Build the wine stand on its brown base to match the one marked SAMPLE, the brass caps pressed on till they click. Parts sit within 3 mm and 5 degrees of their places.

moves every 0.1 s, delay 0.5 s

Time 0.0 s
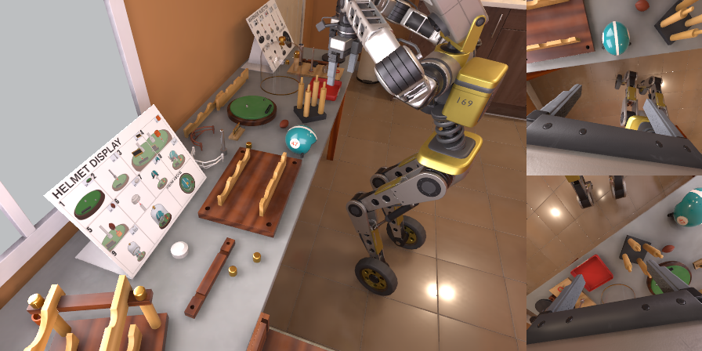C542 R577627571500600500434500425110e636598603 L563616489500600500566500575110e577579420

hold
R500501500
Re500498501 L500501500e498498499
Re501496503 Le497496498
Re501494504 Le496494498
Re501494504 Le495493497
Re501492504 Le495492497
Re501492504 Le495492497
Re501492504 Le495492498
Re501493503 Le495493498
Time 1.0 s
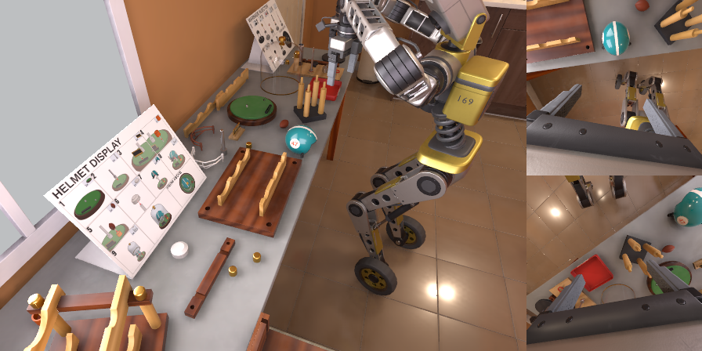C542 R577627571500600500434500425110e637597603 L563616489500600500566500575110e576578420

R500499500e501494502 L500499500e496495499
Re501495501 Le497496499
hold
hold
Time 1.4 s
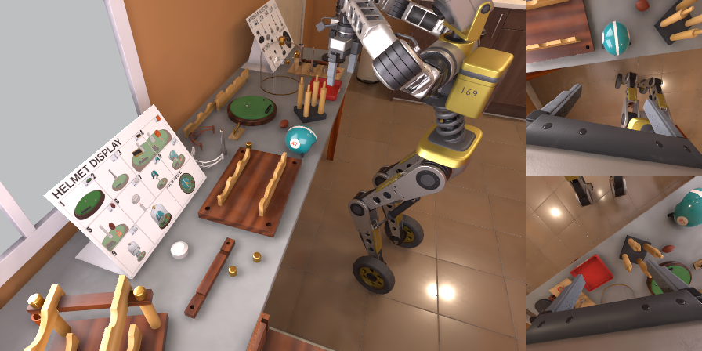C542 R577627571500600500434500425110e637594605 L563616489500600500566500575110e574574419

hold
hold
hold
hold
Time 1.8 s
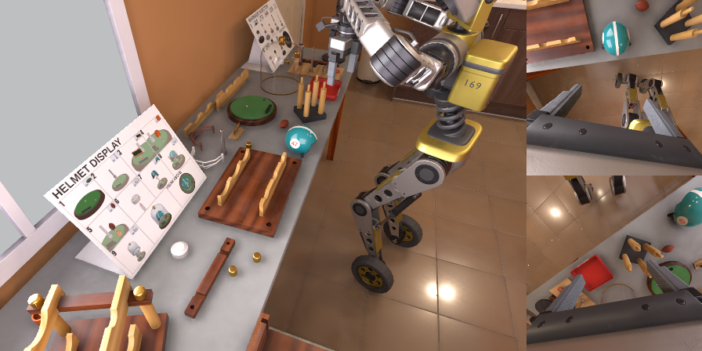C542 R577627571500600500434500425110e637592606 L563616489500600500566500575110e572572418

L498500500
L493500499502499501500
L484501498504498502500
L473502497506497503500e496522493
L464506497508497503500e494529493
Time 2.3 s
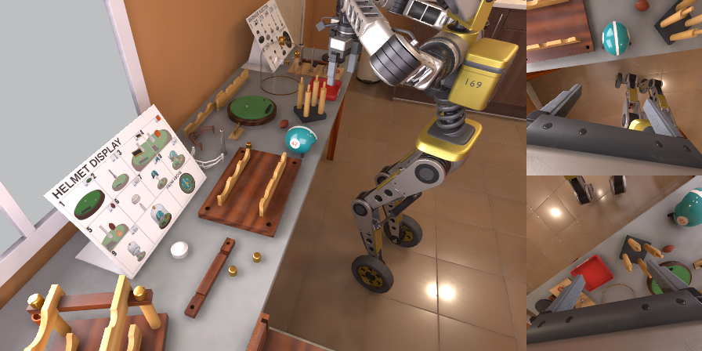C542 R577627571500600500434500425110e637591606 L563616489500600500566500575110e572572418

L457510497508496504500e490538495
L453515497507497505500e486545500
L453520500506498504500e483545507
L455523506504499504500e480543513
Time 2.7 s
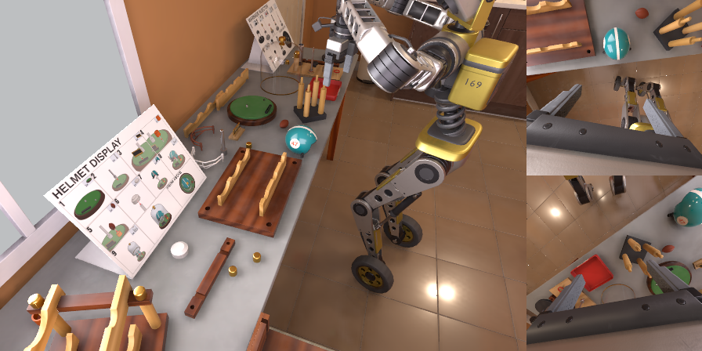C542 R577627571500600500434500425110e637591606 L558616488498600504564498576110e571575417

L459526511501500504500e479541520
L464525516499502504500e480534524
L470521519497503504500e481526526
L477517519497503504500
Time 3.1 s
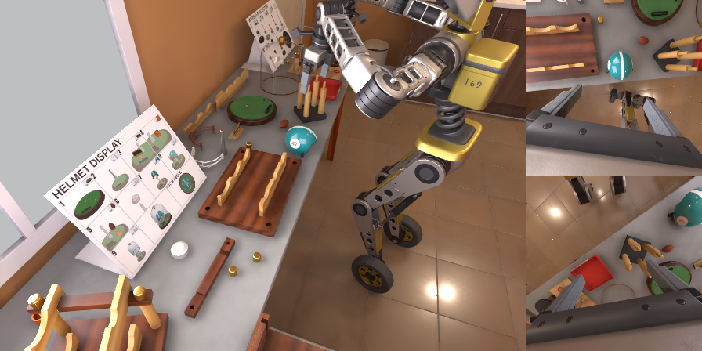C542 R577627571500600500434500425110e637591606 L539621487493598516561492579110e567591415

L484512517497503504500
L490507512497503503500
L495503506
hold
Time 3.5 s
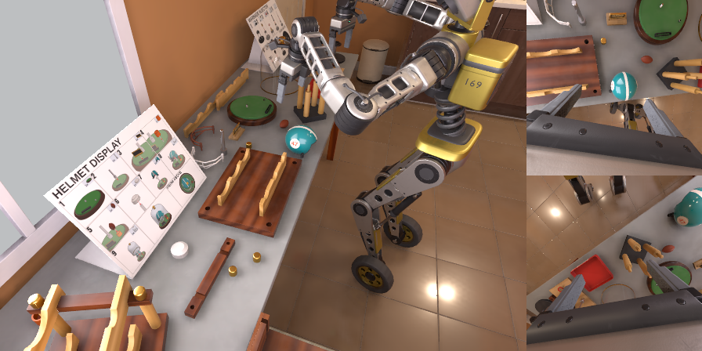C542 R577627571500600500434500425110e637591606 L523631493488598517563494578110e559608424

hold
R514503504e512494511 L508501515501500501491e496497506
R529506508e525489521 L516503531501500501480e491497515
R540508512e533495526 L522504541e488497522
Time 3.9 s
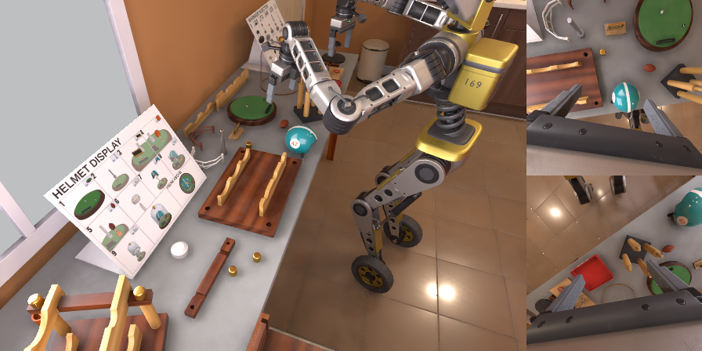C542 R577627571500600500434500425110e637591606 L516636499485598514566500575110e553615433

R544509513e536503527 L523504543500500501489e487497526
R546510513 L523505544e487499532
R547509513 L523505545501500500488e488499534
R547509513 L524505545501500500500e489496535
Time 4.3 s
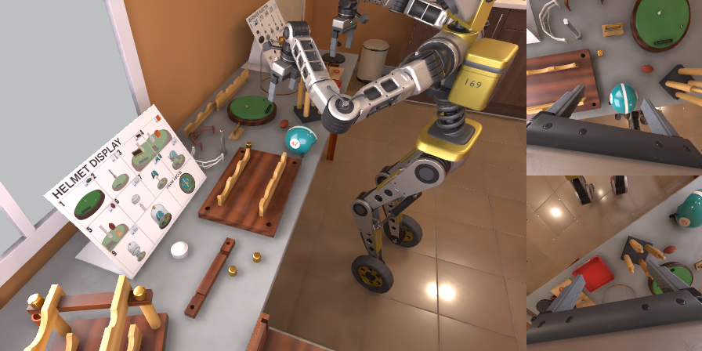C542 R581628572500600500434500425110e639590608 L518637503484598514566500575090e552615435

R546509513 L523504544501500501489e491497536
R541508512 L523504544e493498539
R533507509 L524505544501500500494e495494539
R519504505 L523505544501500501500e498496542
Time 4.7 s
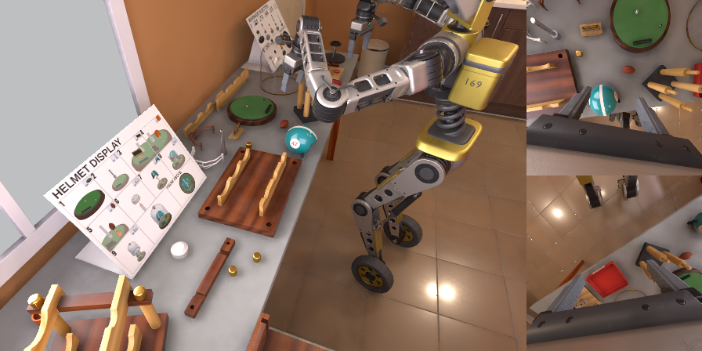C542 R600632577499600500434500425110e655590619 L529639522483598514566501575067e547614447

L523505544501500501500e501500544
L523505544e504501545
L523505544501500501500
L523504544
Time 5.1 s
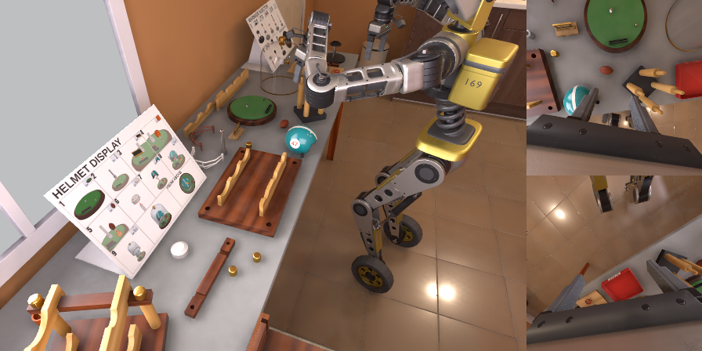C542 R619635582499600500434500425110e672593626 L539641541482597515566500575050e543612463

L522506542502501501500
L516511530
L509514516501500500500
L503510506
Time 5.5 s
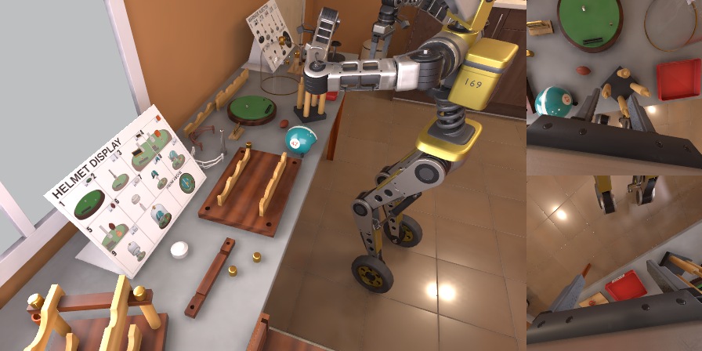C542 R622636583500600500434500425110e677594627 L549643560481597516566501575050e543611482

hold
hold
hold
L500511500
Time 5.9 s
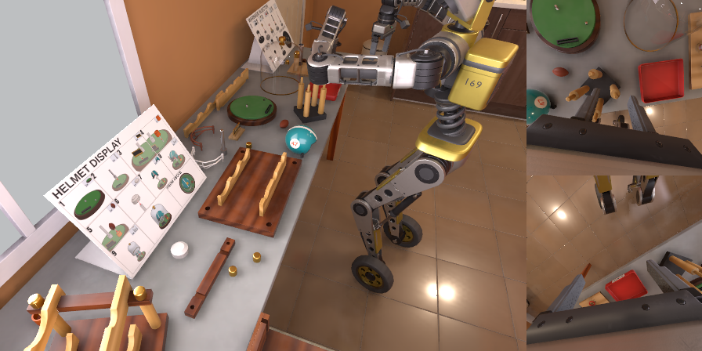C542 R622636583500600500434500425110e677594627 L557646575480596517566500575050e548612498

L501522500
L501529500
L501531500500501500500
L501531500
L501530500
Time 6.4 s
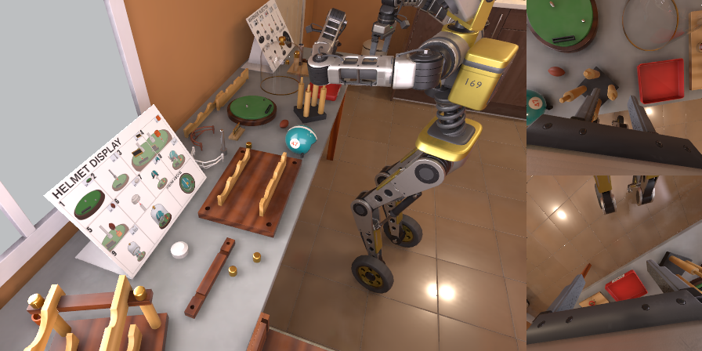C542 R622636583500600500434500425110e677594627 L558648576480596517566500575050e549613499

L500523499
L499517499
L500512500
L500509500
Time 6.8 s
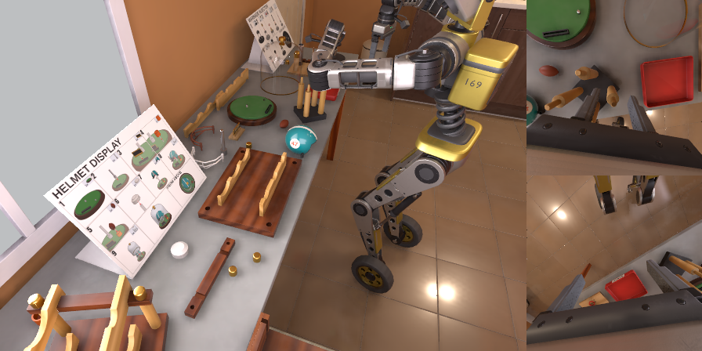C542 R622636583500600500434500425110e677594627 L558659576480596517566500575050e549618498

L500505500
L500502500
hold
hold
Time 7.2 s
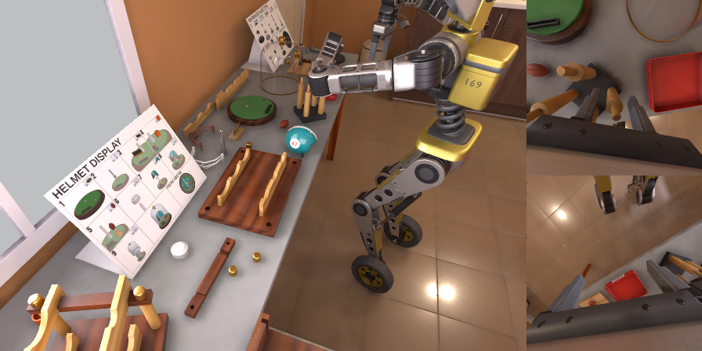C542 R622636583500600500434500425110e677594627 L558670576480596518566500575050e550623497

L500500500500500499460
L500500500500500499460
L500500500500500500460
L500500500500500500477
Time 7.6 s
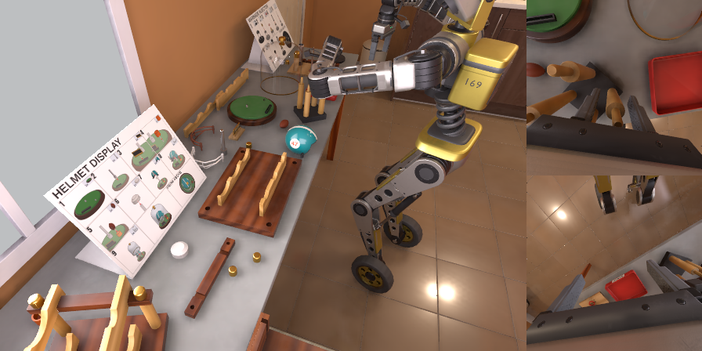C542 R622636583500600500434500425110e677594627 L558672576480596518566500575050e550624497

hold
hold
hold
hold
L500484500
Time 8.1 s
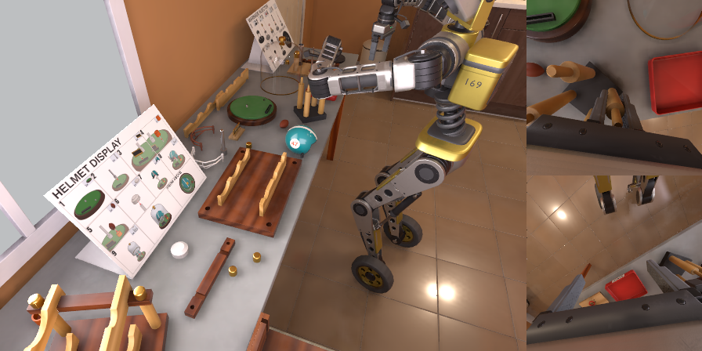C542 R622636583500600500434500425110e677594627 L558672576481597518566500575023e550624497

L500467500e498489504
L500457500
L500456500
L500454501
L500454501
L500455500e498471505
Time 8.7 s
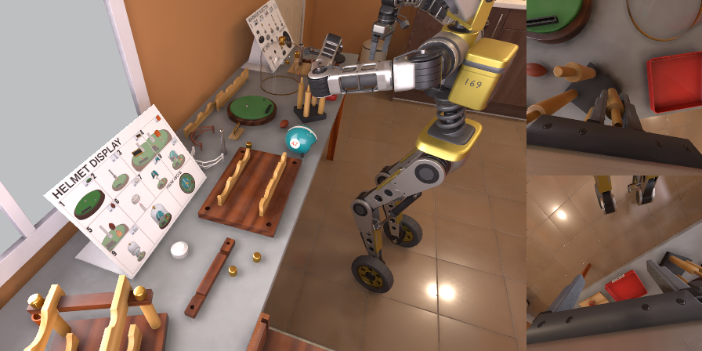C542 R622636583500600500434500425110e677594627 L558668576481597518566499575023e550623497

L498456499e497460502
L494458493e497460496
L488461486500498500500e496464488
L479471476500492500500e494473479
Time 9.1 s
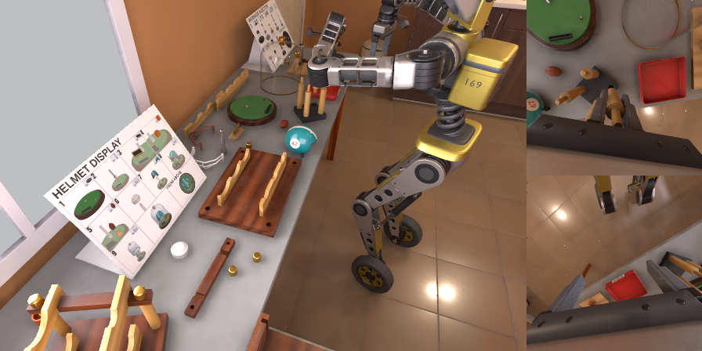C542 R622636583500600500434500425110e677594627 L558649576481597518567499575023e549615499

L470483467500486500500e492480469
L466497462499485500500e492488463
L464504460499485500500
L464508459500485500500
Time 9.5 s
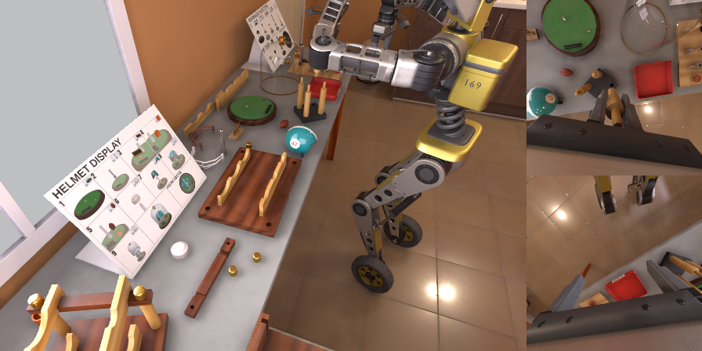C542 R622636583500600500434500425110e677595627 L557630574481597517566500575023e548600499

L464509458500486500500
L465510459499486500500
L465512459499486500500
L465514460500486500500
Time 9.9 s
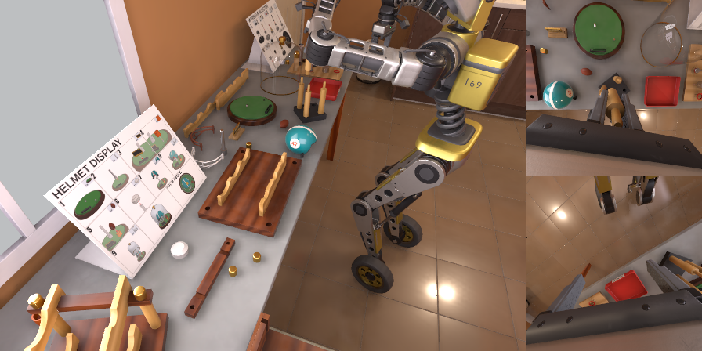C542 R622636583500600500434500425110e677594627 L543624560478597513551500586023e544591487

L465515460500486500500
L466517461500486500500
L467519461500487501500
L467520461500487501500
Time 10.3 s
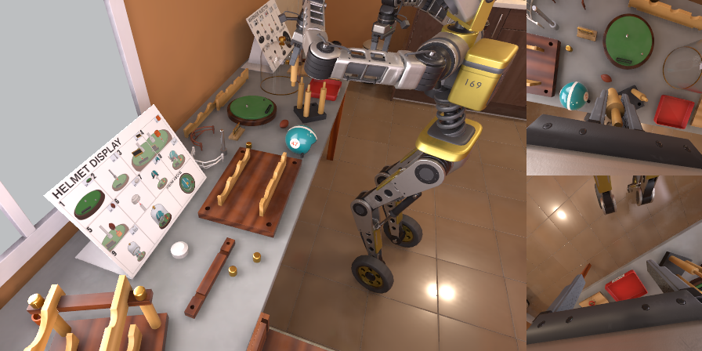C542 R622636583500600500434500425110e677595627 L528628543476597508531500595023e542593470

L467521462500487500500
L468523463500487500500
L468523462500487500500
L468524462500488500500
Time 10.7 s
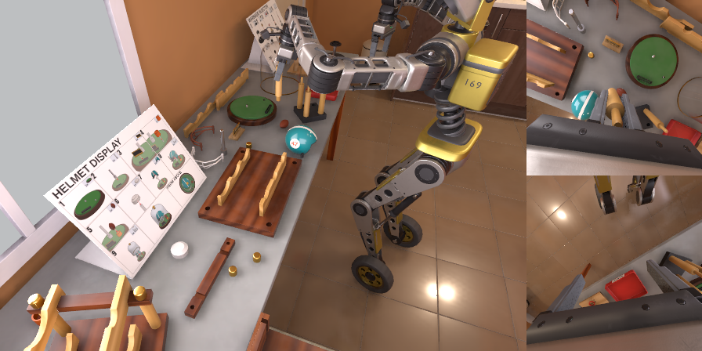C542 R622636583500600500434500425110e677595627 L513635525475597503511500599023e543597457

L469524463500488500500
L470523465500488501500
L472522467500488501500
L481521478500492500500
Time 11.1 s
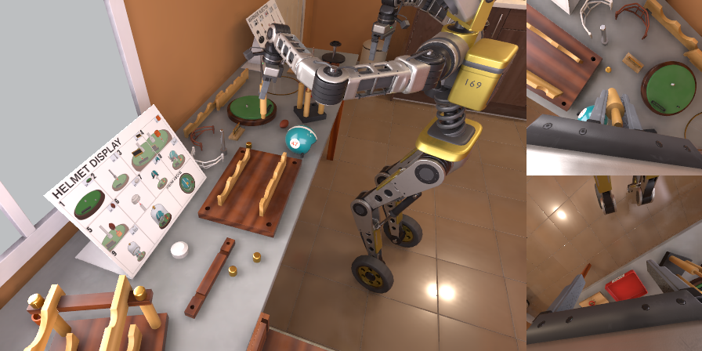C542 R622636583500600500434500425110e677595627 L498645509475597498491500600023e545601448

L492518490
L498510498
L500503500
hold
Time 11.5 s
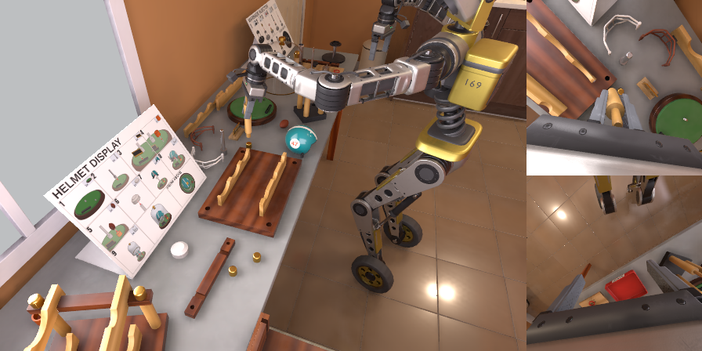C542 R622636583500600500434500425110e677595627 L485655493476597494473500596023e547604444

hold
L500504499500500501500
L500509499
L500511499
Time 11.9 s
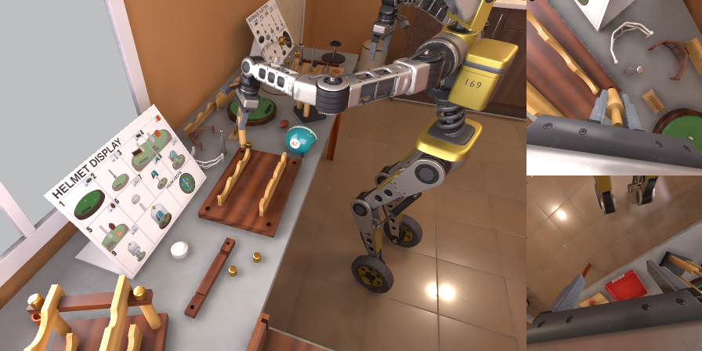C542 R622636583500600500434500425110e677595627 L481661489476597492469500595023e547606444

L500510500
L500508500
L500507500
hold
hold
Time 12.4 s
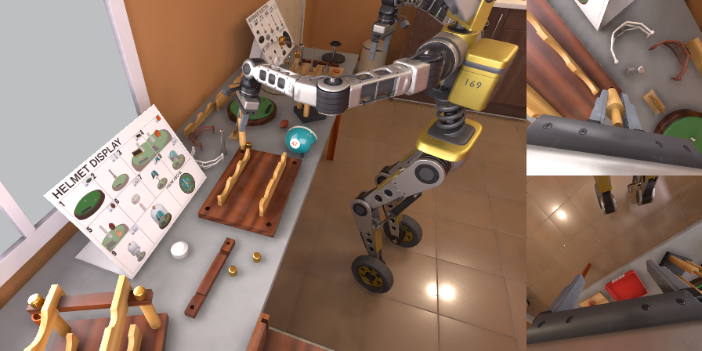C542 R622636583500600500434500425110e677595627 L481663489475597492469500595023e547607443

hold
L501506501
L500512500
L500512500
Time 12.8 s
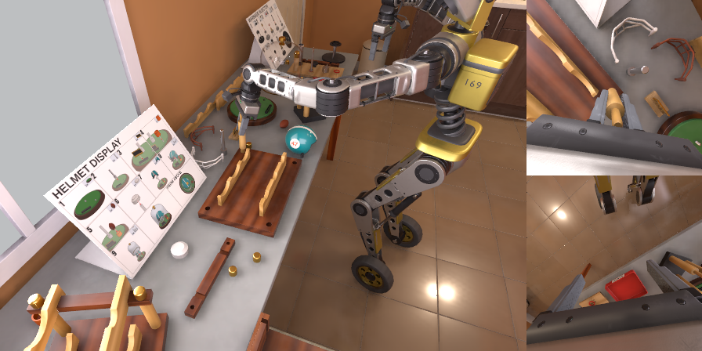C542 R622636583500600500434500425110e677595627 L481667489475597492469499595023e547608443

L500508500
hold
hold
L500502500
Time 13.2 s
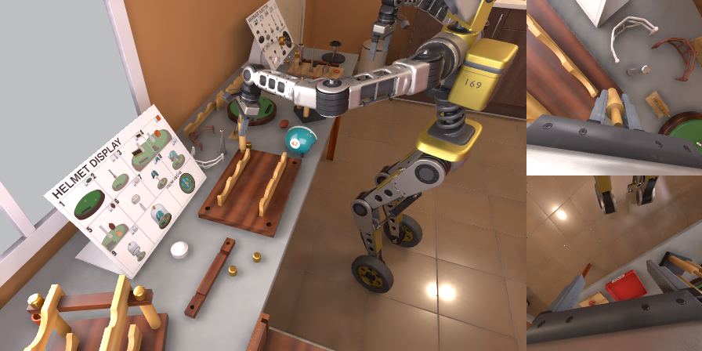C542 R622636583500600500434500425110e677595627 L481668489475596492469499595023e547608443

hold
L500502500500500500516
hold
hold
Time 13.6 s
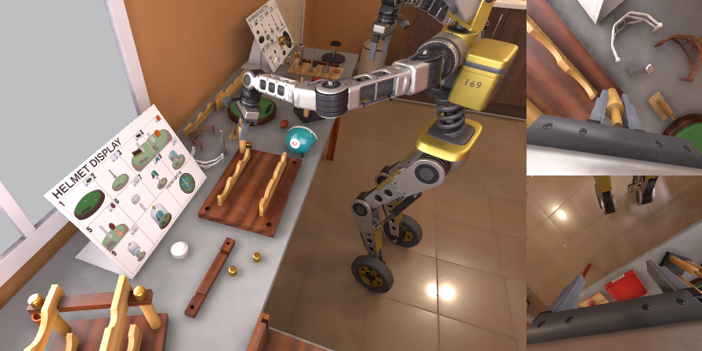C542 R622636583500600500434500425110e677595627 L481672489475597492469499595023e547609444

hold
L500497500
L500486500
L500472500
L501462501
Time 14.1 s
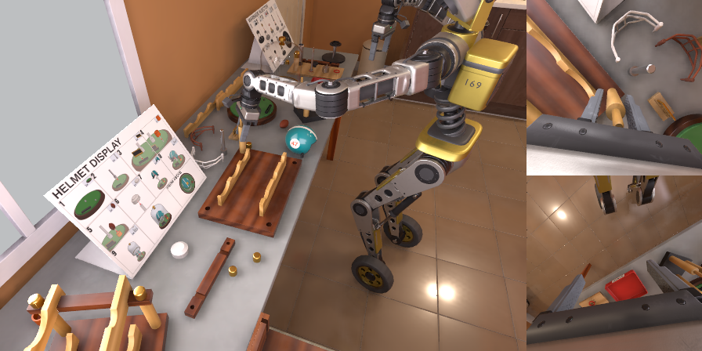C542 R622636583500600500434500425110e677595627 L481672489475597492469500595039e547609444

L503459503
L508461511499502499500
L515466521499505498503
L522478532500509497500
L528489539500511496500
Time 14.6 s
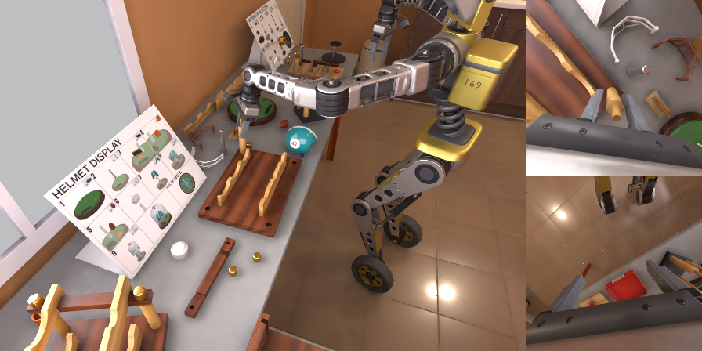C542 R622636583500600500434500425110e677595627 L481666489475596492469499595039e547608443

L531496542499512495500e494496517
L531499543499512496504
L531500543500512496500
L532500543500511495500
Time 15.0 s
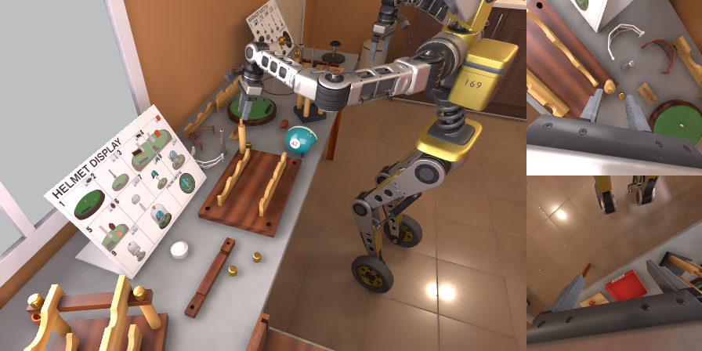C542 R622636583500600500434500425110e677595627 L485650494476597493472500596042e546603444

L532499542500511495500
L531499543500512496504
L531499543500512496500
L531499542499512496500
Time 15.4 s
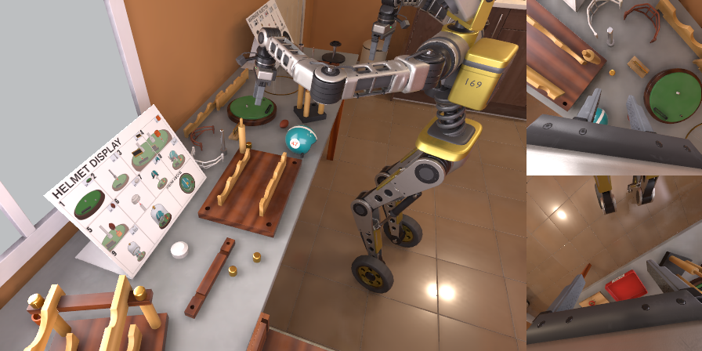C542 R622636583500600500434500425110e677594627 L498647511480598496489502599046e544602451

L531499542499512496500
L532499543500512496500
L531499542500511496500
L531499542500511496500
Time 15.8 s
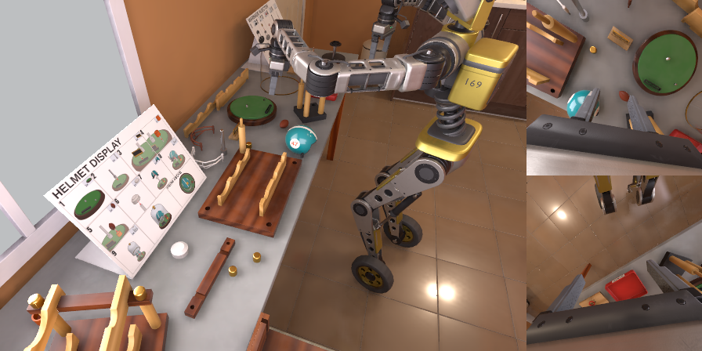C542 R622636583500600500434500425110e677594627 L512646529486599498507503600050e542602463

L532499542500512495500
L530500540500511496500
L521506529500508497500
L512512517500505498500
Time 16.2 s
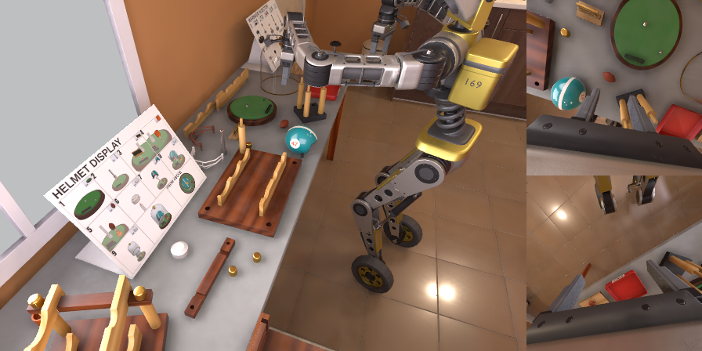C542 R622636583500600500434500425110e677594627 L525646548492600499525503597050e542602478

L505511507
hold
hold
hold
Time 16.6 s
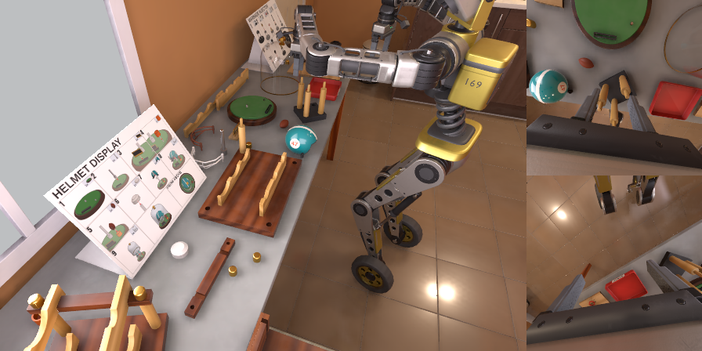C542 R622636583500600500434500425110e677594627 L539646565498600499541501591050e546602495

L500513499501500500500
L501528499
L501536498
L500536500
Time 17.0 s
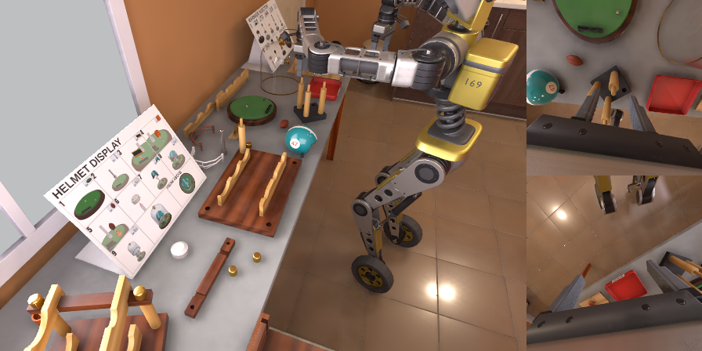C542 R622636583500600500434500425110e677594627 L542649570500600499545501589050e548604499

L500532500
L500526500
L500519500
L500513500
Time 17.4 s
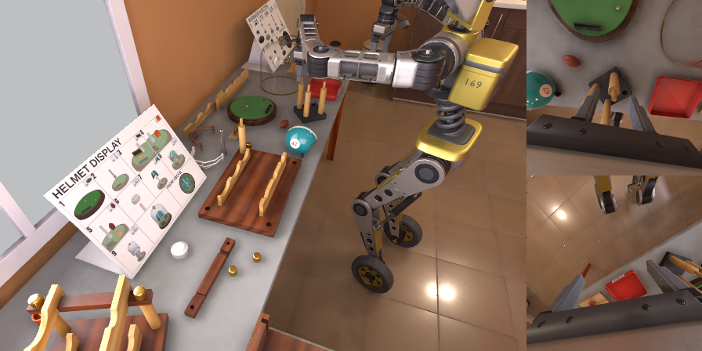C542 R622636583500600500434500425110e677594627 L543657570500600500545500589050e547606498

L500507500
hold
hold
L501499500500500500460
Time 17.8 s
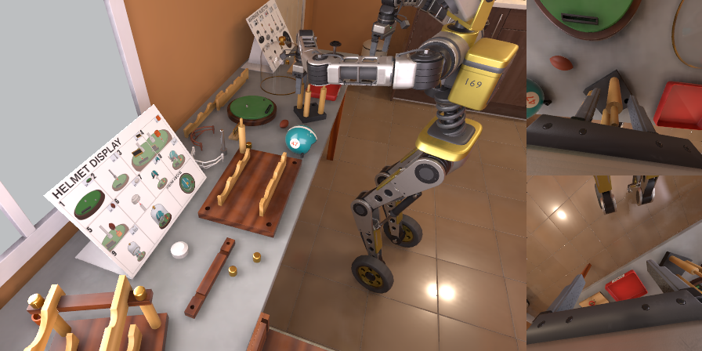C542 R622636583500600500434500425110e677594627 L543670569500600500545500589050e548613498

L500499500500500500460
L500500500500500500460
L500500500500500500490
L500500500500500500490
L500500500500500500490
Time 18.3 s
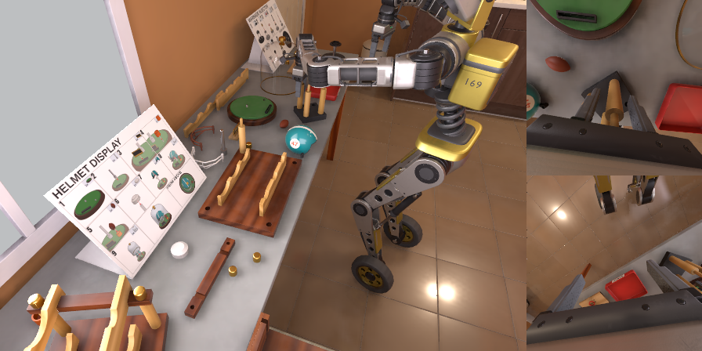C542 R622636583500600500434500425110e677594627 L543672569500600500545500589050e548614498

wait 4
L500485500
L500470500
L500461500
L500459500
L500457500
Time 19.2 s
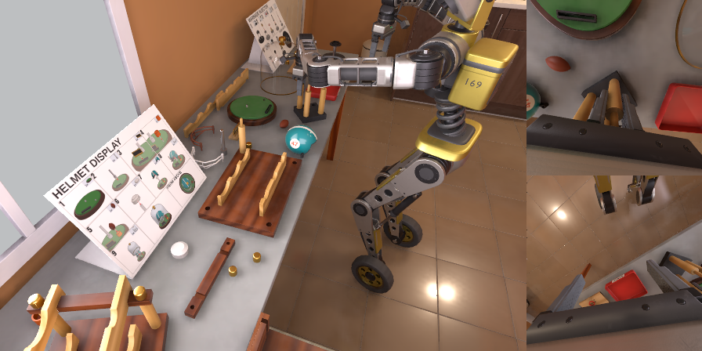C542 R622636583500600500434500425110e677594627 L543672569500600500545500589023e548614498

L500457500
L500458500
L502458499
L506460494e500476496
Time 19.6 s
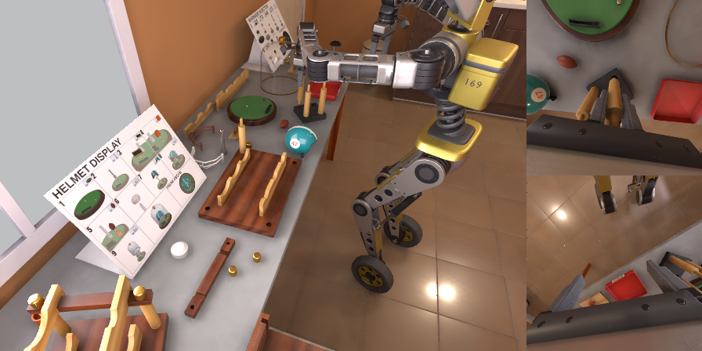C542 R622636583500600500434500425110e677594627 L543660569500600500545500589023e547610497

L512462489e499471490
L520469480500500500500e497470480
L529477472e495478472
L534487467e495483468
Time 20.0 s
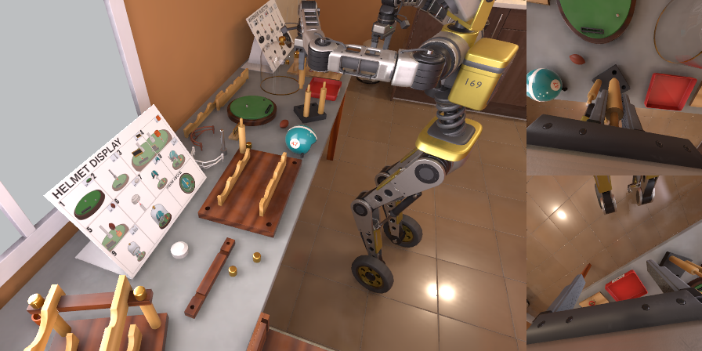C542 R622636583500600500434500425110e677594627 L543641569500600500545500589023e547601498

L536496465e496488470
L536506465e496497472
L536513466
R500500500 L534520468
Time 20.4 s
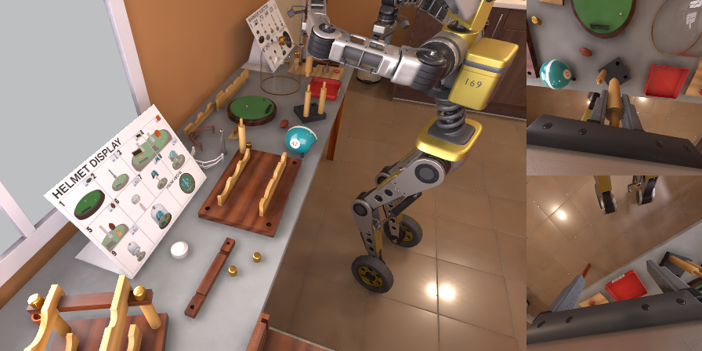C542 R622636583500600500434500425110e677594627 L549626563499600501545500589023e547589494

L532523470
L527522474
L522517479
L513510488
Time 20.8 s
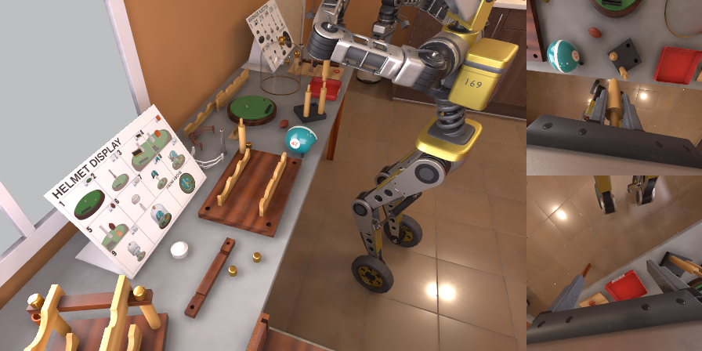C542 R622636583500600500434500425110e677594627 L564626548499600500545500589023e545584481

hold
hold
hold
B500500501
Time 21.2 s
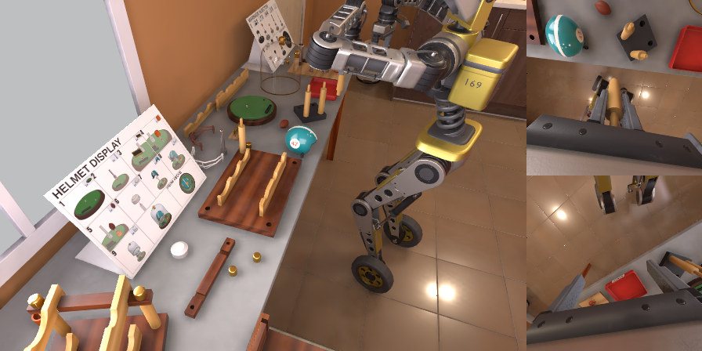C542 R622636583500600500434500425110e677594627 L577634536499600500545500589023e543588473

B500500510
B501500527
L499500499 B502500545
R499500499 B502500557
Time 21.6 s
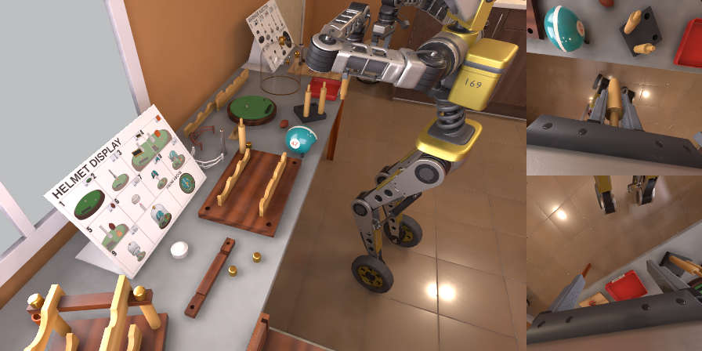C542 R622636583500600500434500425110e677594627 L579636534500600500545500589023e543589472

B502500561
B502500557
B502500546
B501500529
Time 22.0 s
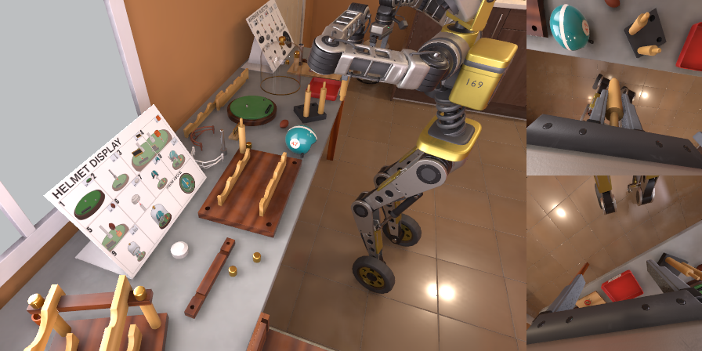C542 R618636581500600500438500421110e673594628 L578636530500600500540500592023e544589468

B502500513
L501500501 B511500513
B527501527
B542502545
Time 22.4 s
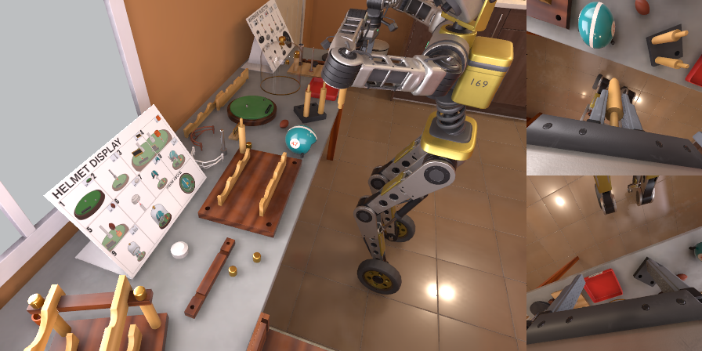C542 R604636572500600500453500412110e650594628 L573636515500600500524500597023e551589448

B552503556
L499500499 B555503560
B552502558
B543502549
